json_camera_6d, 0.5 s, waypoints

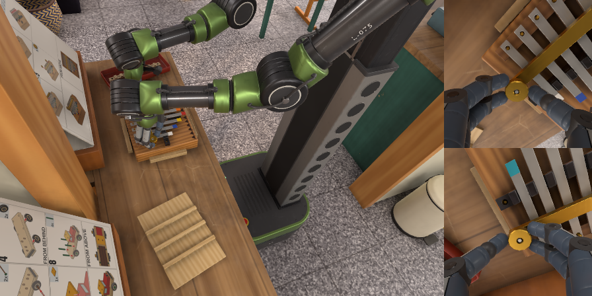R -279 -177 982, -11 58 81, 3 81 -58, 22, tips 0 -20 145, 12 20 147, -12 20 147. L -207 -31 887, -12 58 81, 46 -69 56, 22, tips 0 20 145, 12 -19 147, -12 -19 146. Base. Camera 808, 12 -58 -81
{"right": {"position": [-0.279, -0.177, 0.982], "rotation": [0.993, 0.040, 0.113, 0.033, 0.815, -0.579], "gripper": 0.022, "thumb": [0.000, -0.020, 0.145], "index": [0.012, 0.020, 0.147], "middle": [-0.012, 0.020, 0.147]}, "left": {"position": [-0.207, -0.031, 0.887], "rotation": [-0.879, -0.439, 0.185, 0.461, -0.686, 0.563], "gripper": 0.022, "thumb": [0.000, 0.020, 0.145], "index": [0.012, -0.019, 0.147], "middle": [-0.012, -0.019, 0.146]}, "base": [0.000, 0.000, 0.000]}

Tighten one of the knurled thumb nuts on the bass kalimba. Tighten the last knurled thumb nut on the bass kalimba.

{"right": {"position": [-0.281, -0.176, 0.981], "rotation": [0.515, -0.661, 0.546, 0.850, 0.477, -0.224], "gripper": 0.035, "thumb": [0.000, -0.027, 0.145], "index": [0.012, 0.025, 0.147], "middle": [-0.012, 0.025, 0.147]}, "left": {"position": [-0.209, -0.031, 0.887], "rotation": [-0.867, 0.337, -0.366, -0.484, -0.743, 0.463], "gripper": 0.035, "thumb": [0.000, 0.027, 0.145], "index": [0.012, -0.026, 0.147], "middle": [-0.012, -0.025, 0.146]}, "base": [0.000, 0.000, 0.000]}
